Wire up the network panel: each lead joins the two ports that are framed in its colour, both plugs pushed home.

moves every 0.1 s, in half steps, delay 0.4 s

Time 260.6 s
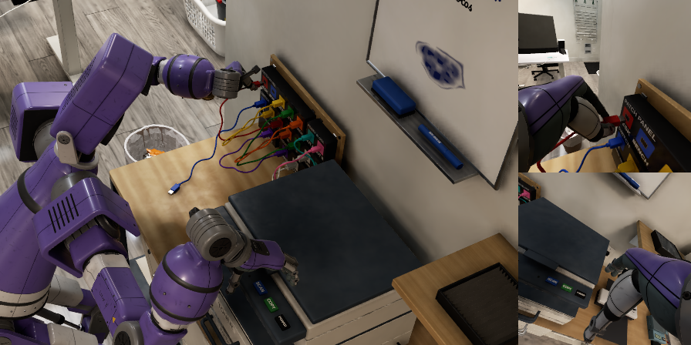C545 R513801481500600500593500538096t515488623i521606624m504606625r487607622e460816453 L512854696553578534542511410003t517466624i516441626m506455562r490457555e427832680

L507500505
L506498503
Lt501485495i503517493
Lt502482493i504520491
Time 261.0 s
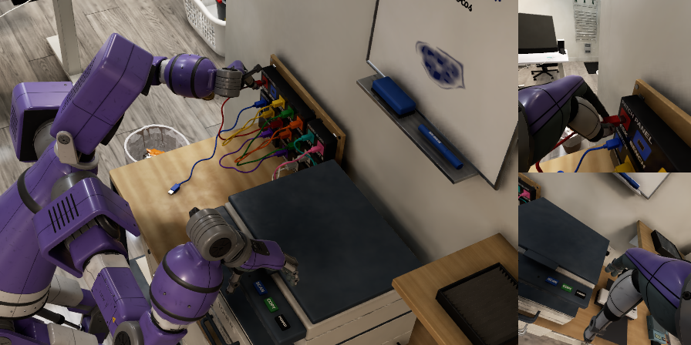C545 R513801481500600500593500538096t515488623i521606624m504606625r487607622e460816453 L513854697553578534542510410003t517466624i516441626m506455562r490457555e428832679

Lt502479492i504523490
Lt503473488i505529486r500500501
L505502497t503469485i504534481
L507502496
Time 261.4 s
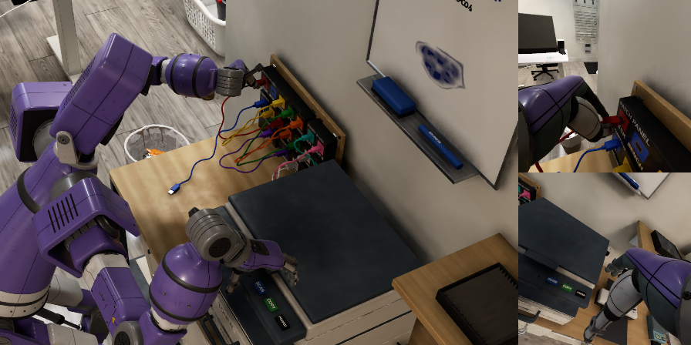C545 R513801481500600500593500538096t515488623i521606624m504606625r487607622e460816453 L514854698553578534542511410003t516466624i516441626m506455562r490457555e428831679

L508502498502496499500t504469485i506534481
L511502499502492499500
L515502499502490499500
L516502500499490498500
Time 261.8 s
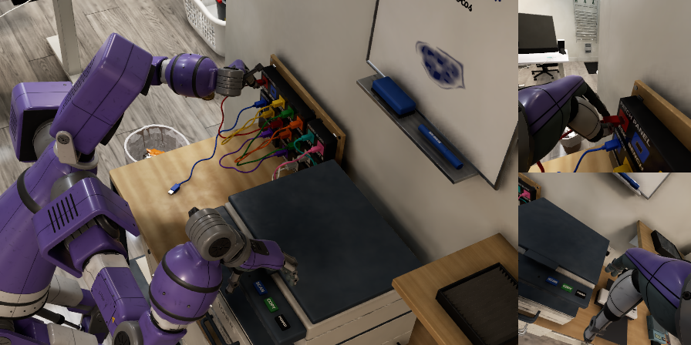C545 R513801481500600500593500538096t515488623i521606624m504606625r487607622e460816453 L514854697553578534542510410002t516465623i516441625m506455562r490457556e428832679

L514502501499490498500
L516502500502490499500
L519502501502490499500
L521502505
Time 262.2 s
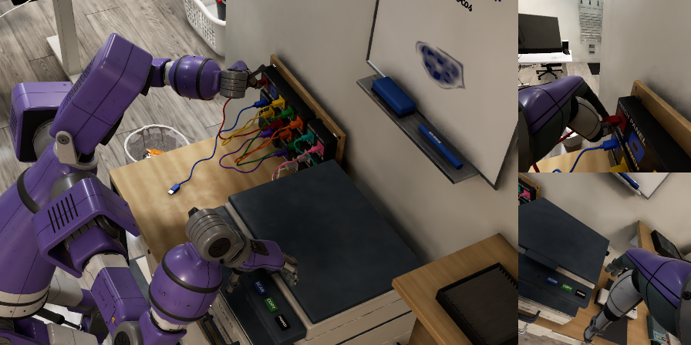C545 R513801480500600500593500538096t515488623i521606624m504606625r487607622e460816453 L515854697551577537546511412002t516465624i516441625m506455562r490457556e431832677

L522502507501498497500t504469485i507534482
L521504509501500497500
L520504508
hold
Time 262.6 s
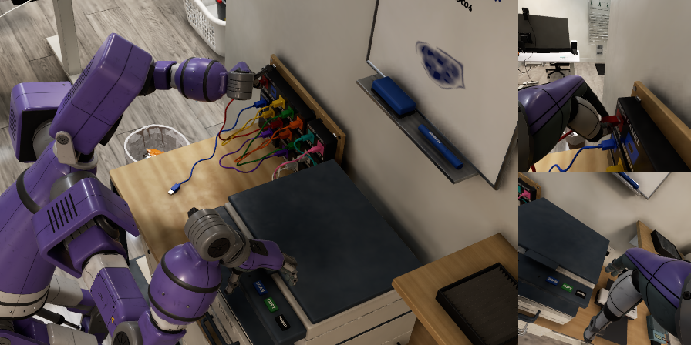C545 R513801480500600500593500538096t515488623i521606624m504606625r487607622e460816453 L516854697548577541554511417001t515464623i516440625m506455562r490457556e436832674

hold
hold
L514504506t509467483i508539478
L515502508t509466482i508539477
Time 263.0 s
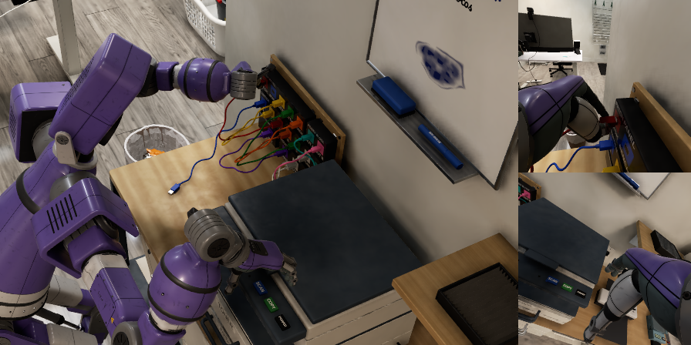C545 R513801480500600500593500538096t515488623i521606624m504606625r487607622e460816453 L517854698548577542555511417001t511463622i515439626m506455562r490457556e437832673

L518502508e504492498
L521502509
hold
hold
hold
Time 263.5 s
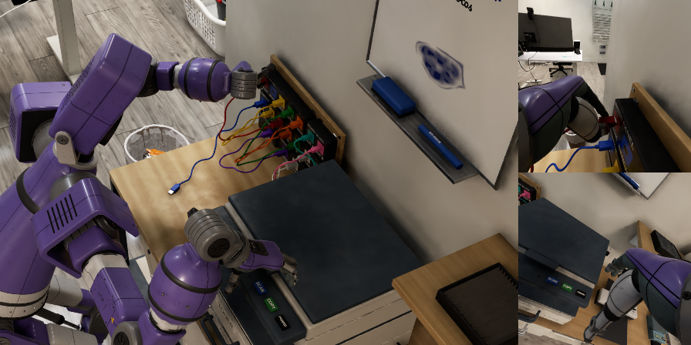C545 R513801480500600500593500538096t515488623i521606624m504606625r487607622e460816453 L517854698548577542555511417000t509462622i515439626m506455562r490457556e437832673

L516504505
hold
hold
L519502506
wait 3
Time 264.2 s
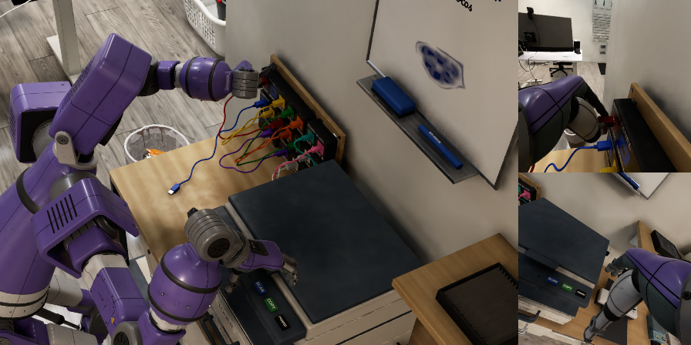C545 R513801480500600500593500538096t515488623i521606624m504606625r487607622e460816453 L518854698548577542556510417000t508460621i515437626m506455562r490457556e437831673

L504504507500520500500
L492502506499534503500t509476489i506533484
L494502506501528502500t503492497i502512496
Lt497499499i499499500
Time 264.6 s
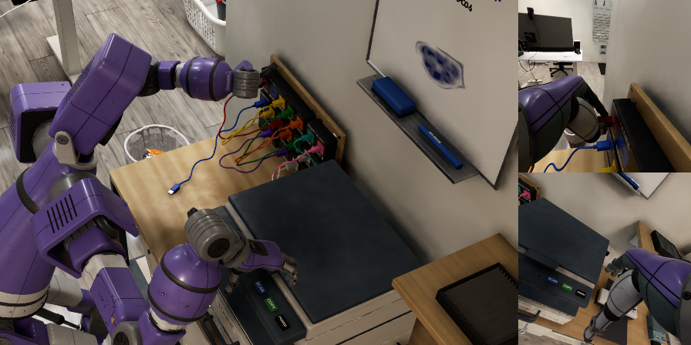C545 R513801480500600500593500538096t515488623i521606624m504606625r487607622e460816453 L518853698548577542556511418000t507460621i515437626m506455562r490457556e438830672

L501502502t497499499i499498500
Lt498500499i500498500
Lt499500499i500498500
Lt500504500i500496500m500500502r500501501
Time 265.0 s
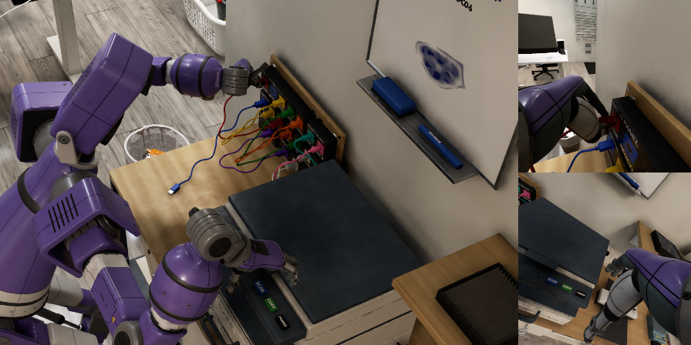C545 R513801481500600500593500538096t515488623i521606624m504606625r487607622e460816453 L517854698553578534542511410002t509463622i515437626m506455562r490457556e431831677

Lt504507502i500499500m500503504r500501505
Lt507508503m500500505r500501505
Lm500500505r500501505
Lt503502501m500500504r500501505
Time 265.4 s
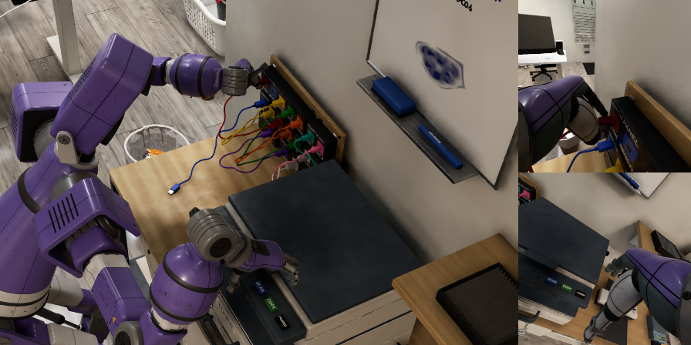C545 R513801481500600500593500538096t515488623i521606624m504606625r487607622e460816453 L517854698553578534542511410005t508465621i515434626m506455562r490457556e431831677

Li500501499m500500502r500501504
Lm500500502
Lm500500502
Lm500500502r500500501
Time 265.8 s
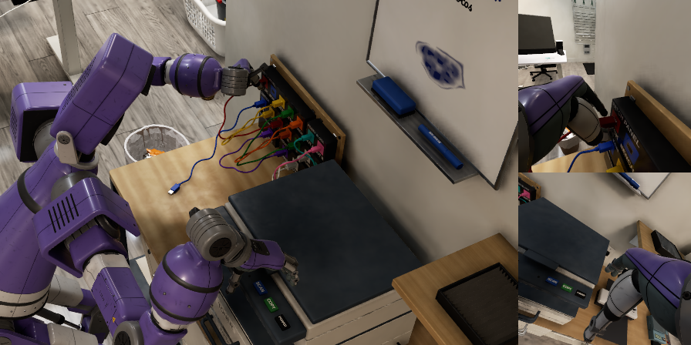C545 R513801481500600500593500538096t515488623i521606624m504606625r487607622e460816453 L517854699553578534542511410013t514473624i515433626m506457569r490459563e430831677

L499500498497500499500m500500502
L491502496494498497500m500500502
L480504492491494491500m500500502
L472504490490492490500m500500502
L474504489488492490500
L486504494
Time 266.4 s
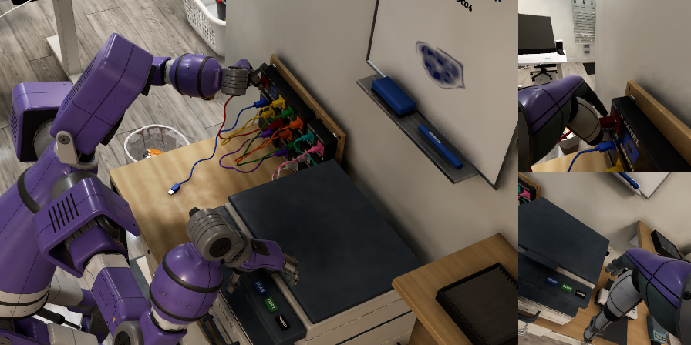C545 R513801481500600500593500538096t515488623i521606624m504606625r487607622e460816453 L517854698553578533542510410013t514473624i515433625m507457572r490460566e430831678

hold
L500500500
Lt501495500i500504500
hold
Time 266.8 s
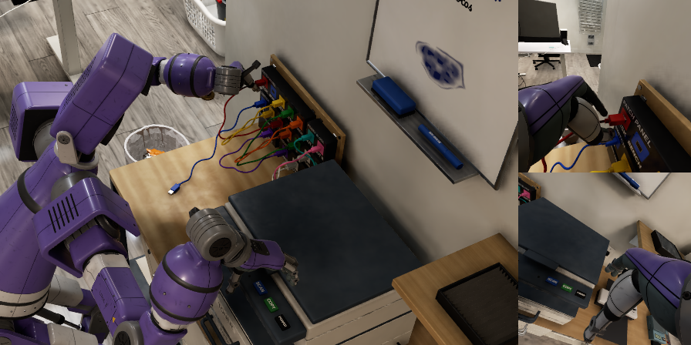C545 R513801481500600500593500538096t515488623i521606624m504606625r487607622e460816453 L512855696557576530547500412012t514473624i515433625m507457574r490460566e426833680

Li500504500
Lt500496500i500504500
Li501504500
Lt500496500i501504500
